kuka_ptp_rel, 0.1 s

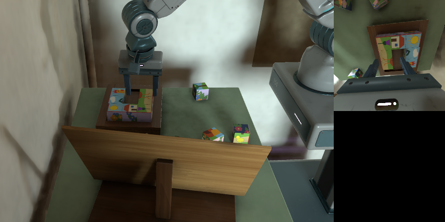R joints -11 39 0 90 -11 54 -67, 612 72 89, -1 -16 -99, 100 -9 0, 62. Torso joints 399. Camera 614 897 612, -7 -81 -58, -100 7 3

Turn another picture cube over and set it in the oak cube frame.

PTP_REL {A1 -4.69, A2 -1.66, A3 -1.30, A4 3.89, A5 -2.42, A6 0.81, A7 5.50}
